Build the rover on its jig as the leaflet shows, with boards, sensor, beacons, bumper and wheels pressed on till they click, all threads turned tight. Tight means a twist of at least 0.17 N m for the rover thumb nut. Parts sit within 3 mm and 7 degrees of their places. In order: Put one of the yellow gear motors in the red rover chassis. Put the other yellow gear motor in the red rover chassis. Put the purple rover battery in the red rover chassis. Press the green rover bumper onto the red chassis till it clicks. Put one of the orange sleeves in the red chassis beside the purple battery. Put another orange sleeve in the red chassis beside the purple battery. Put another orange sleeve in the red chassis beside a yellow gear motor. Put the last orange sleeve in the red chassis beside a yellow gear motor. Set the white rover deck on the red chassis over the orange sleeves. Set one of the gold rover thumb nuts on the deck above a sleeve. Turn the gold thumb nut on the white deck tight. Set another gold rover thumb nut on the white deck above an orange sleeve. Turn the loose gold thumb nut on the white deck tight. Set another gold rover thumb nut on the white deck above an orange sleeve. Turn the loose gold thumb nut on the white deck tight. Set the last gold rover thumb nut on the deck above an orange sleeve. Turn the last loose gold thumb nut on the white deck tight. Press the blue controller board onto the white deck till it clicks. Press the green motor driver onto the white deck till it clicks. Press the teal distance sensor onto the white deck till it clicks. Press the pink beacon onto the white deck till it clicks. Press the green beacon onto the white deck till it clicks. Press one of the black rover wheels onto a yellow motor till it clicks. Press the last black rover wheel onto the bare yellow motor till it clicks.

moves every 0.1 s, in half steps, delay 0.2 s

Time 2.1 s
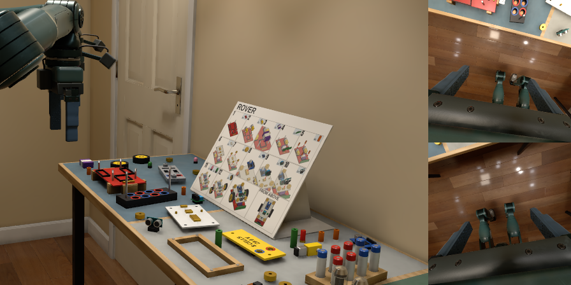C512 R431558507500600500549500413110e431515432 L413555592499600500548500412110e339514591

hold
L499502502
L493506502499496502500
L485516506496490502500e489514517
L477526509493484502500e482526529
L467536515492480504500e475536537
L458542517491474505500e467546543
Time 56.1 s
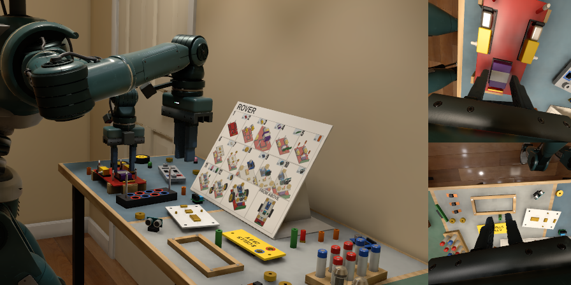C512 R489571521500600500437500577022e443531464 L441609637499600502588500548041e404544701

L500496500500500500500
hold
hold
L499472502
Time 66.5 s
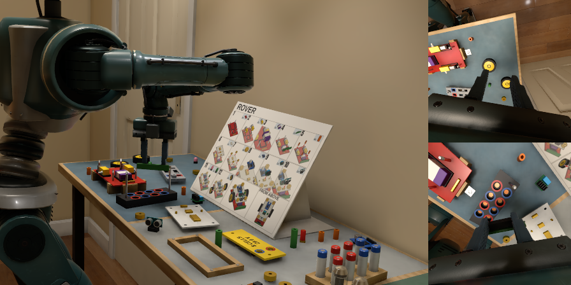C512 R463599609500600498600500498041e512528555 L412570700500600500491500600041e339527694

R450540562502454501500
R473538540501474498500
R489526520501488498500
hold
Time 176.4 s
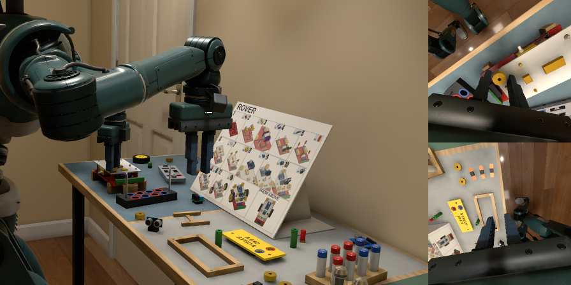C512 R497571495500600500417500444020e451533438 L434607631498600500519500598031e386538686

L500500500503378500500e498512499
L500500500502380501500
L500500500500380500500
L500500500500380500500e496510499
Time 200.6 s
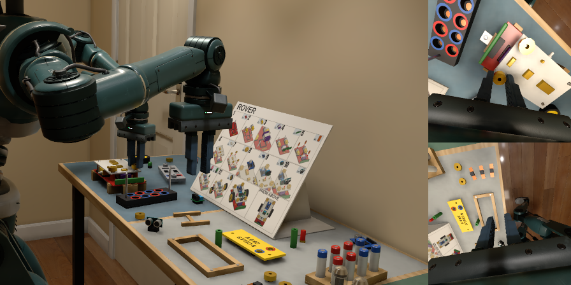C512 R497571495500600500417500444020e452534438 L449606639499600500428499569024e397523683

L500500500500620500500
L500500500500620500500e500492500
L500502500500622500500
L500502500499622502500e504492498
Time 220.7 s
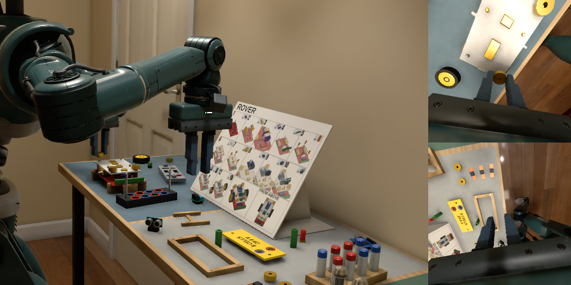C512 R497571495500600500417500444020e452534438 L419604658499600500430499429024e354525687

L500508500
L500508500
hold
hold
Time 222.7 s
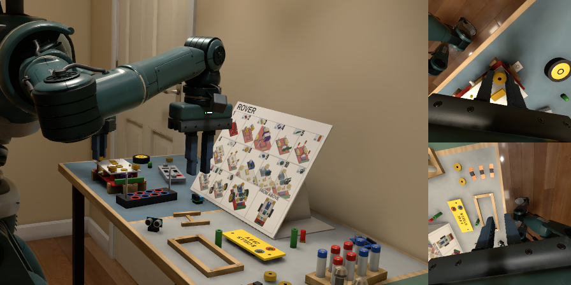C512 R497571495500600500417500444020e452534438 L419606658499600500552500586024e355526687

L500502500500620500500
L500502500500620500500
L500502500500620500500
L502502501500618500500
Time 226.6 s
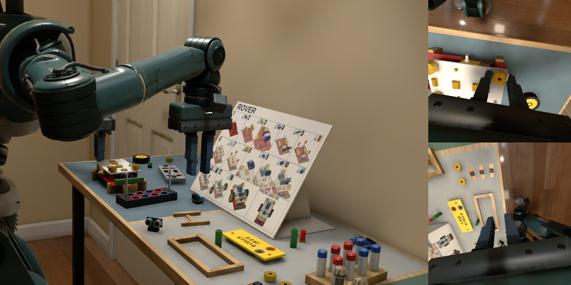C512 R497571495500600500417500444020e451533438 L419606658500600500450500586030e354529687

L500500500500378500500
L500500500500378500500
L500500500500396500483
L502500501500480500500
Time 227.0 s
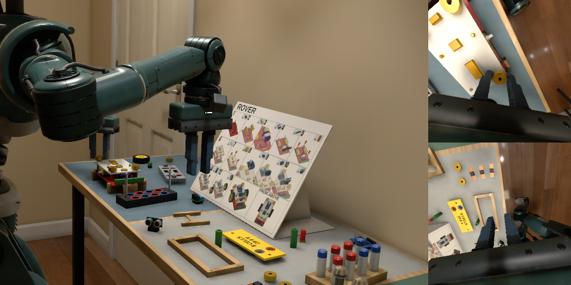C512 R497571495500600500417500444020e451533438 L419606658500600500401500514030e354529687

L500500500500568500500
L500500500500612500500
L500500500500622500500e506494502
L500500500500622500500
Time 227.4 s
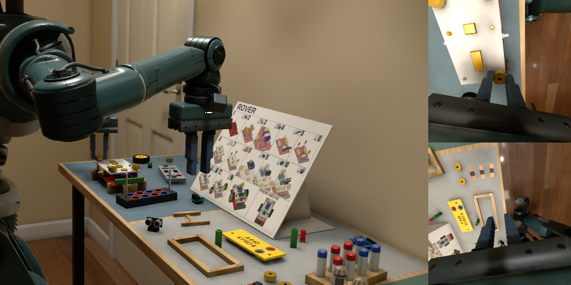C512 R497571495500600500417500444020e452533438 L419606658500600499400500496024e353529687

L500500500501620498500
L500500500501620498500
L500500500500620500500
L500500500500622500500e503494503
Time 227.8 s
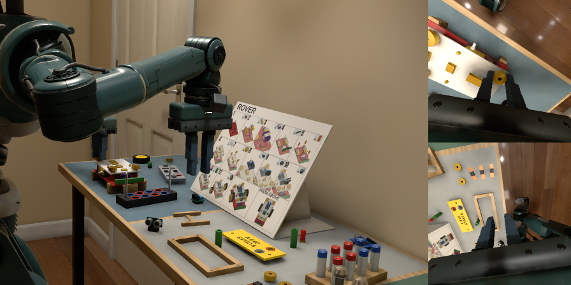C512 R497571495500600500417500444020e452533438 L419606658499600500434500575024e354529687

L500500500500622500500
L500500500500620500500
L500500500498620499500
L500500500498622499500e499496502
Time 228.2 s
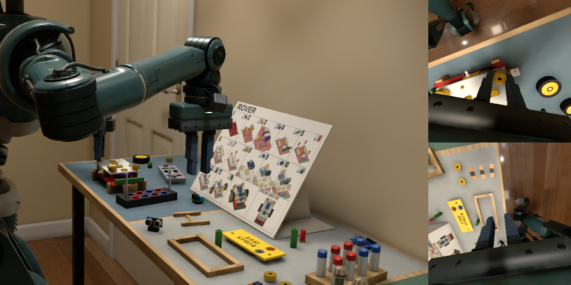C512 R497571495500600500417500444020e452533438 L419607658499600500518500598024e355528687

L500500500500622500500
L500500500500622500500
L500502500498620499500
Re502500501 L502502501498620499500e500494500
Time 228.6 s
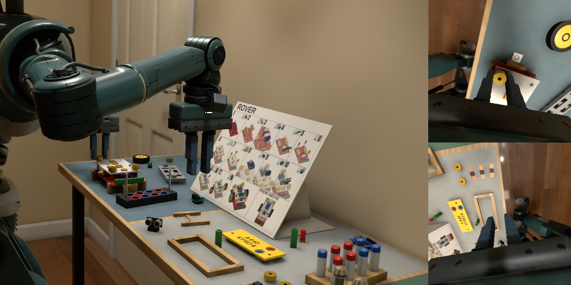C512 R497571495500600500417500444020e451533438 L419607658499600500593501537024e355528687

L502502501500620500500
L502502501501622498500
L502502501500622497500
Re502500501 L502502501498620499500e500494500
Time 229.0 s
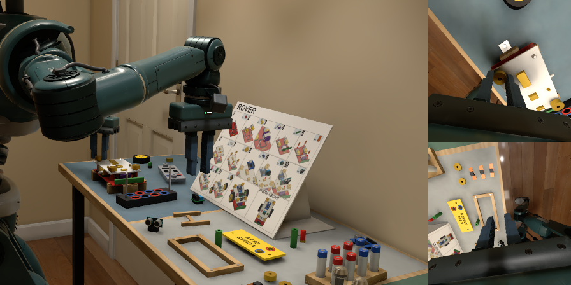C512 R497571495500600500417500444020e451533438 L419607658499600500592501461024e355527687

L502502501498620499500
L502502501500622497500
L502502501500606497510
L502502501500522500506
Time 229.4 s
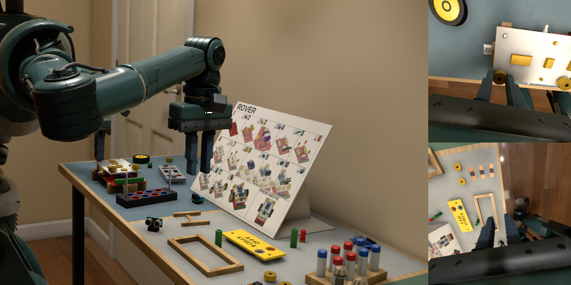C512 R497571495500600500417500444020e451533438 L419607658499600500527500404024e355526687

Re502500501 L500500500500432500500e503496500
L498500499500388500500
L500500500500380500500
L500500500499378502500
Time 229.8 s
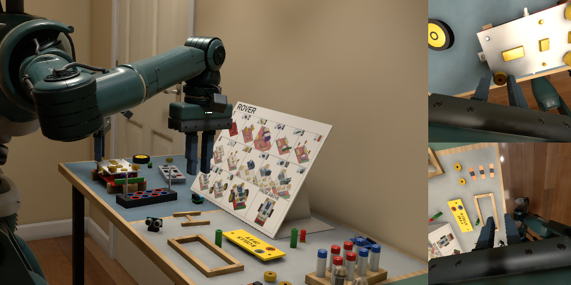C512 R497571496500600500417500444020e451533438 L419607658499600500508500400030e355526687

L500498500500378500500
L500500500500380500500e497502500
L500500500500380500500
L500500500500378500500
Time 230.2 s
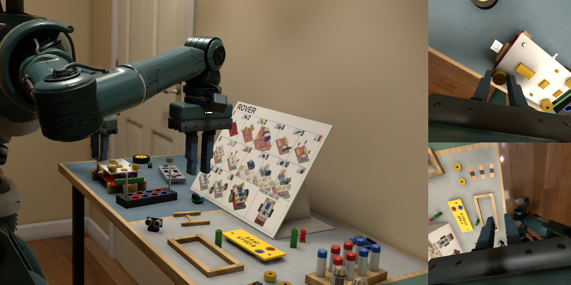C512 R497571496500600500417500444020e451533438 L419607658499600500583501445030e355527687

L498500499500378500500e499500502
L500500500500380500500
L501500498500380500500
L500500500500378500500
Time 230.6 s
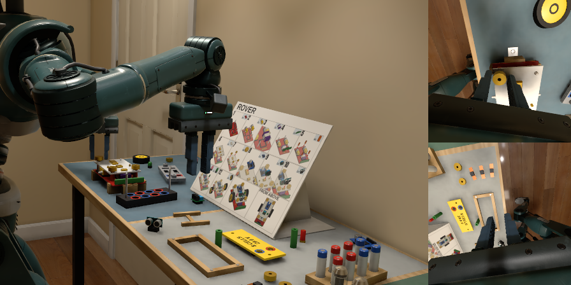C512 R497571495500600500417500444020e451533438 L419607658499600500595501530030e354528687

L500500500500378500500e499500502
L500500500500380500500
L500500500500380500500
L500500500500378500500
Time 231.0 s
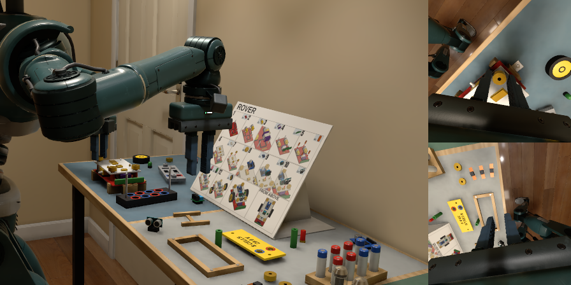C512 R497571495500600500417500444020e452534438 L419607658499600500536500593030e354528687

L500500500500380500500e502498501
L500500500499380502500
L500500500500380500500
L500500500500378500500
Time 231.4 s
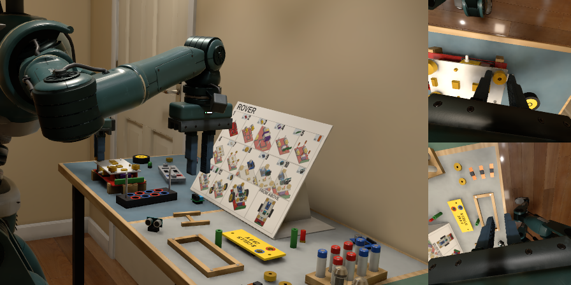C512 R497571496500600500417500444020e452534438 L419607658500600500449500586030e354529687

L500500500500378500500
L502500501499380502500e502500501
L500500500499388502500
L500498500500428500500
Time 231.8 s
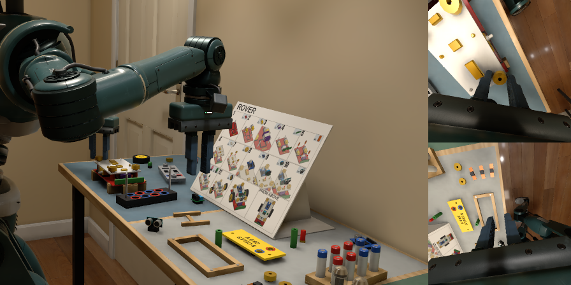C512 R497571495500600500417500444020e452534438 L419607658500600500401500514030e354529687

hold
hold
hold
L500502500500550500483
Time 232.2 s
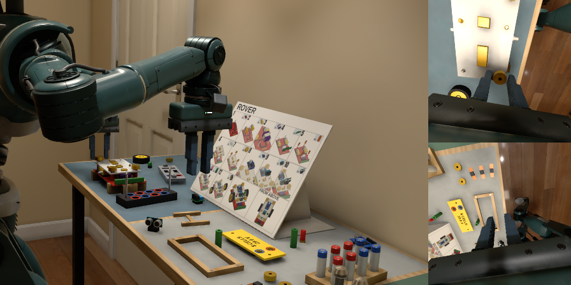C512 R497571495500600500417500444020e452534438 L419606658500600500408500461030e353529687

L500502500500600500500
L500500500500618500500e506494502
L500500500500620500500
L500500500501622498500
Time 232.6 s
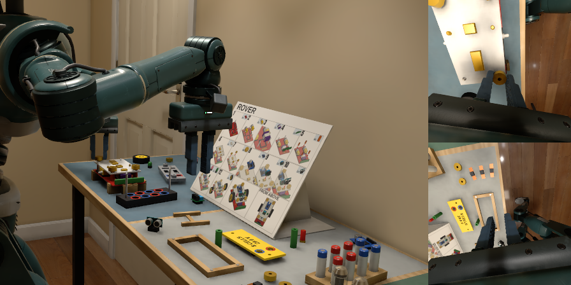C512 R497571495500600500417500444020e452534438 L419607658499600499400499496024e353530687

L500500500501622498500
L500500500500620500500e503494503
L500500500500620500500
L500500500500622500500
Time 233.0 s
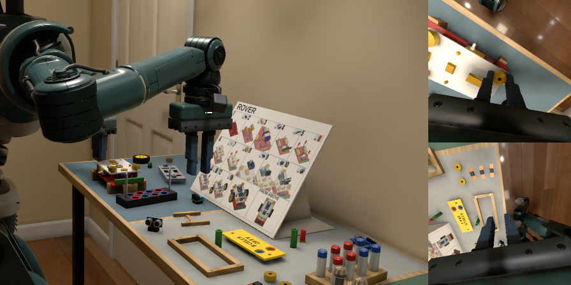C512 R497571495500600500417500444020e452534438 L419607658499600500435500576023e354529687

L500500500498622499500
L500500500498620499500
L500500500498620499500e502494501
L500500500498622499500
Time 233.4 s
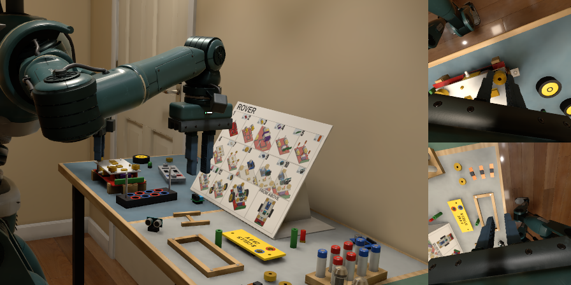C512 R497571495500600500417500444020e452534438 L419607658499600500518500598023e354528687

L500500500498622499500
L500500500500620500500
L500500500500620500500
Re502500501 L502502501500622500500e502494501
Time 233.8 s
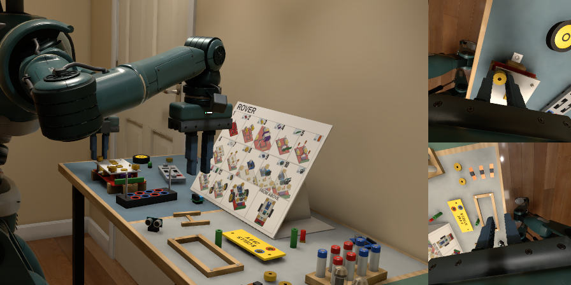C512 R497571495500600500417500444020e451533438 L419607658499600500588501547023e354528687

L502502501500622500500
L502502501498620499500
L502502501498620499500
Re502500501 L502502501500622497500e500494500
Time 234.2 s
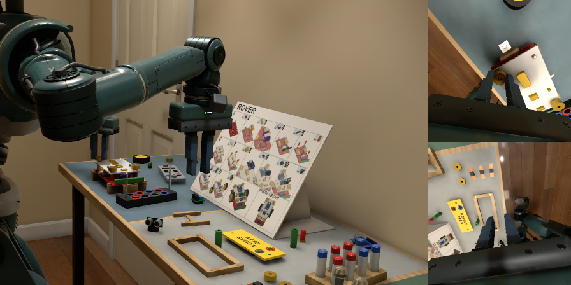C512 R497571495500600500417500444020e451533438 L419607658499600500592501460023e355527687

L502502501500622497500
L502502501498620499500
L502502501500604500510
L502502501500522500507
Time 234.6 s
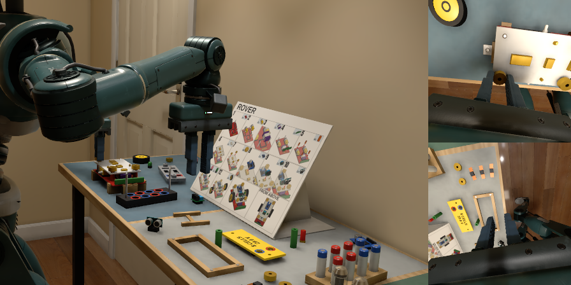C512 R497571495500600500417500444020e452533438 L419607658499600500527500404023e355526687

Re502500501 L500500500498432499500e498498499
L498500499498388499500
L498500499500380500500
L500500500500380500500
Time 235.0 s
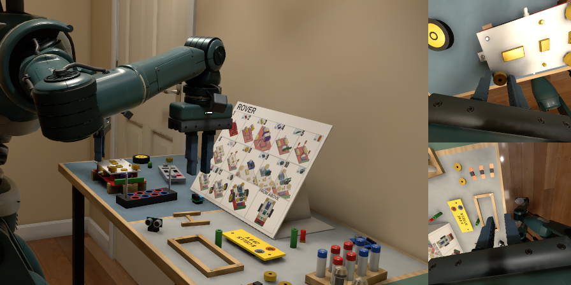C512 R497571496500600500417500444020e451534438 L419607658499600500509500400030e355526687

L500500500500380500500
L500500500499378502500e502500501
L500500500499378502500
L500498500500380500500
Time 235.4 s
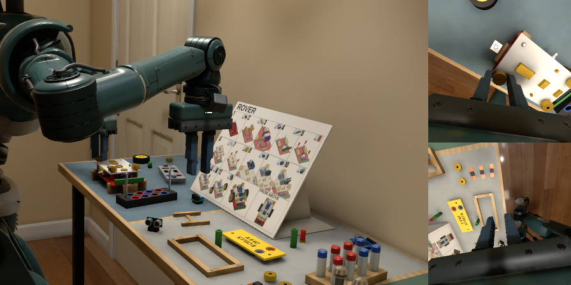C512 R497571495500600500417500444020e452534438 L419607658500600500583500444030e354527687

L498500499500380500500
L500500500500378500500e502500501
L502500501500378500500
L500498500500380500500
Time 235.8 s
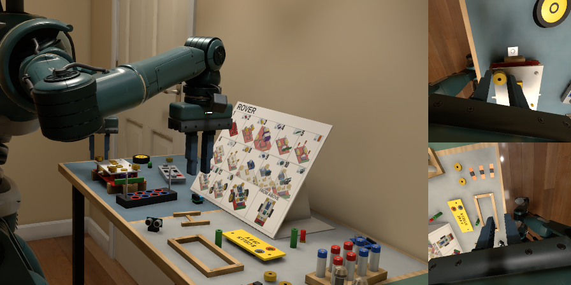C512 R497571495500600500417500444020e451533438 L419607658499600500595501530030e354528687

L498500499499380502500
L500500500500378500500e503498503
L500500500500378500500
L501500498500380500500
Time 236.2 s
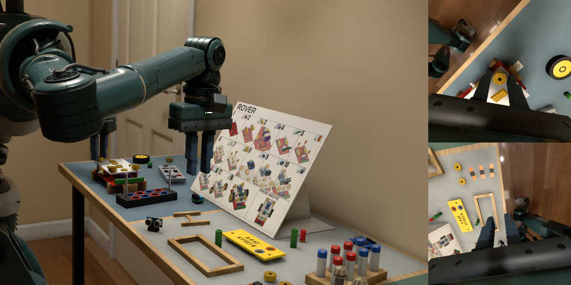C512 R497571495500600500417500444020e452534438 L419607658499600499536501593030e354528687

L500500500499380502500
L502500501499378502500
L500500500500378500500
L500500500502380501500e500498503
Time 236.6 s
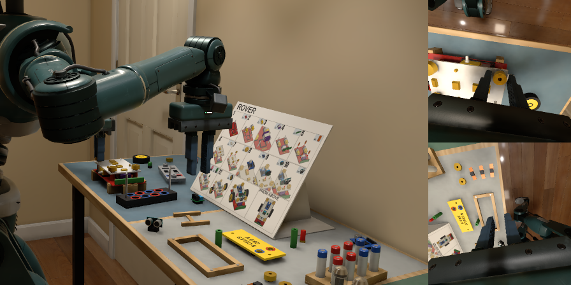C512 R497571495500600500417500444020e452534438 L419607658500600499450500586030e354529687

L500500500502380501500
L502500501500378500500
L500500500500396500483
L499500502500480500500
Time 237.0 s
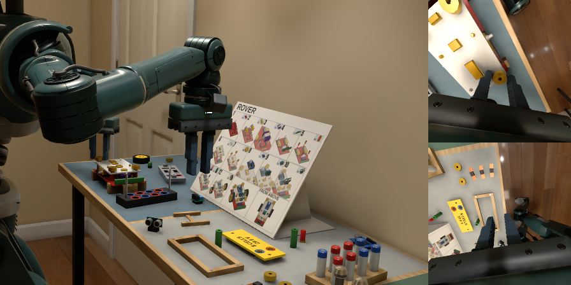C512 R497571495500600500417500444020e452534438 L419607658499600500400499503030e354529687

L500500500500568500500e504494501
L500500500500612500500
L500500500498620499500
L500500500500620500500
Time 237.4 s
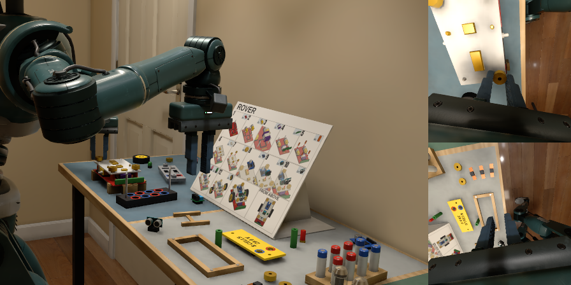C512 R497570495500600500417500444020e452534438 L419607658499600500400499496024e354529687

L500500500500622500500
L500500500500622500500e503494503
L500500500500620500500
L500500500498620499500
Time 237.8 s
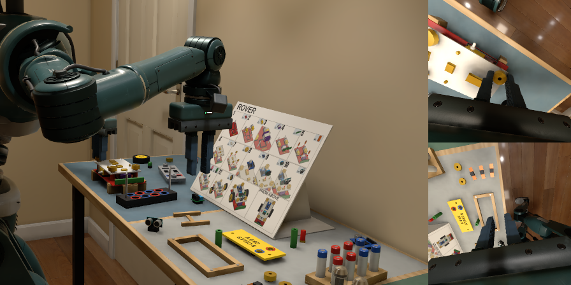C512 R497571495500600500417500444020e452534438 L419607658499600500434500575024e354529687

L500500500498622499500
L500500500498622499500e499496502
L499500502498620499500
L499500502500620500500
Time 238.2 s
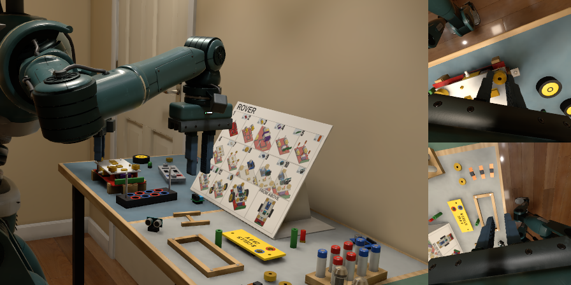C512 R497571495500600500417500444020e452534438 L419607658499600500518500598024e354529687

L499500502500620500500
Re502500501 L499502502500620500500e502492501
L500502503500622500500
L500502503500622500500
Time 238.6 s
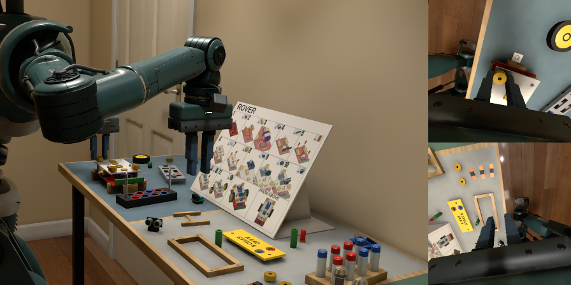C512 R497571495500600500417500444020e452534438 L419607658499600500588501547024e354528687

L500502503501620498500
L500502503500620497500
Re502500501 L500502503498620499500e500494500
L502502501500622500500
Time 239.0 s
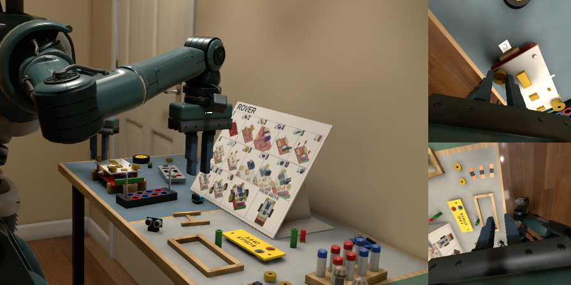C512 R497571495500600500417500444020e452534438 L419607658499600500592501461024e355527687

L502502501501622498500
L502502501500620497500
L502502501500612500500
L502502501500572500500
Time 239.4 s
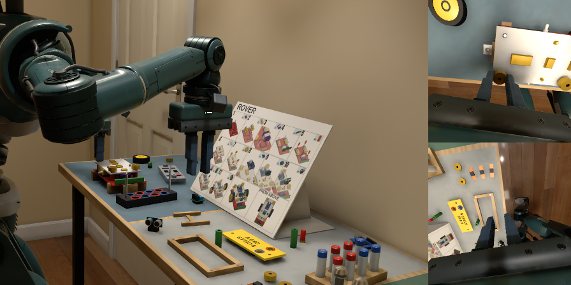C512 R497571495500600500417500444020e452534438 L419607658499600500527500404024e355527687

hold
L502502501500504500500
hold
L502502501500492500510e503494500
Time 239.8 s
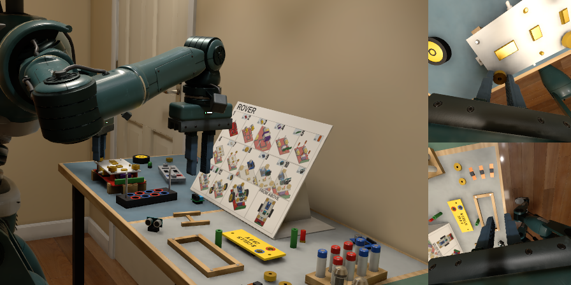C512 R497571495500600500417500444020e452534438 L419607658499600500473500404024e355527687

L502502501500450500506e501496498
L502502501500404500500
L501500498500384500500
L500498500500380500500
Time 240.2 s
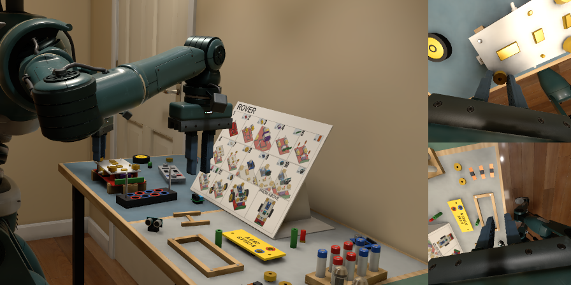C512 R497570495500600500417500444020e451533438 L419607658499600500488500401030e355526687

Re501500498 L500500500500380500500e498498499
L498500499500378500500
L501498498500380500500
L500500500500380500500
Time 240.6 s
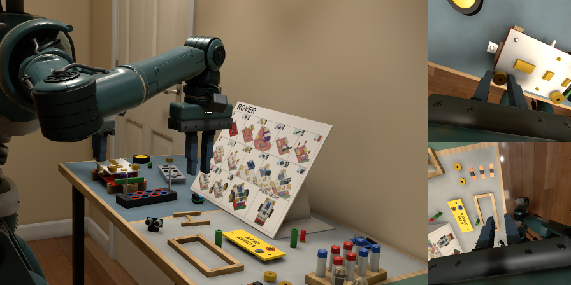C512 R497571495500600500417500444020e451534438 L419607658499600500569500427030e355527687

L499500502500378500500e500498500
L500500500500378500500
L500500500500380500500
L500500500500380500500
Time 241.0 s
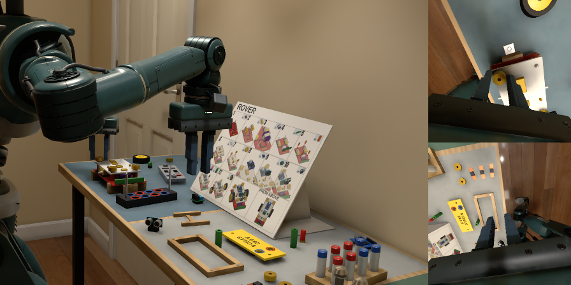C512 R497570496500600500417500444020e452533438 L419607658499600500600501508030e355527687

L500500500500380500500
L500500500500380500500e502500501
L500500500500378500500
L501500498500378500500
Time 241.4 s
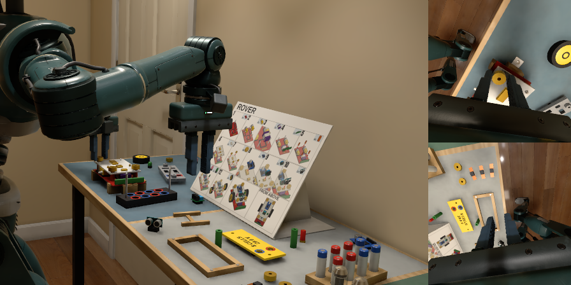C512 R497571495500600500417500444020e451533438 L419607658499600500556500583030e354528687

L498500499500380500500
L500500500500380500500e499498502
L500500500500378500500
L502500501500378500500
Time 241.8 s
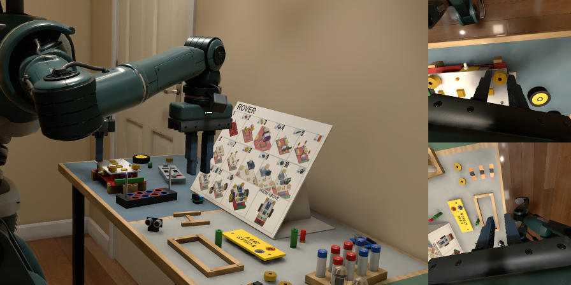C512 R497571495500600500417500444020e451533438 L419607658499600500470500595030e354529687

L500500500500380500500
L500500500500380500500
L500500500500380500500e499498502
L500500500499394502483
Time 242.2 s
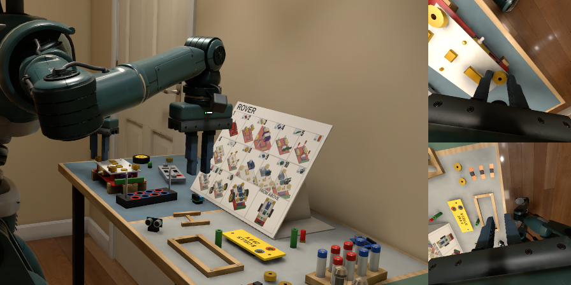C512 R497571496500600500417500444020e451533438 L419607658500600500407500536030e354529687

L500500500500478500500
L500500500500568500500
L500500500500612500500
L500500500500620500500e500494503
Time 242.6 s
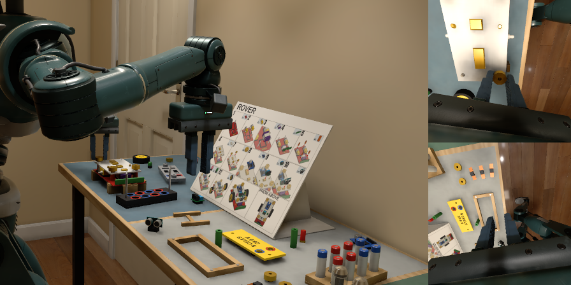C512 R497571495500600500417500444020e451533438 L419607658499600500403499477024e354529687

L500500500500622500500
L500500500501622498500
L500500500498622499500
L500500500498620499500e502494501
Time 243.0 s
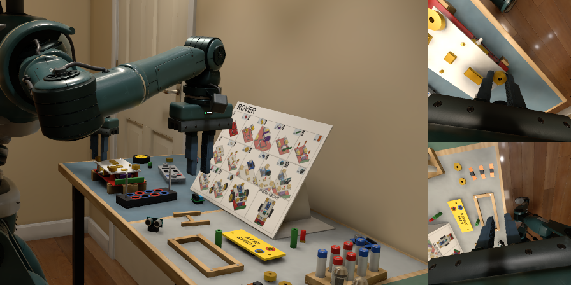C512 R497571495500600500417500444020e451533438 L419607658499600500419499559024e354529687

L500500500498620499500
L500500500498620499500
L500500500498622499500
L500500500498622499500
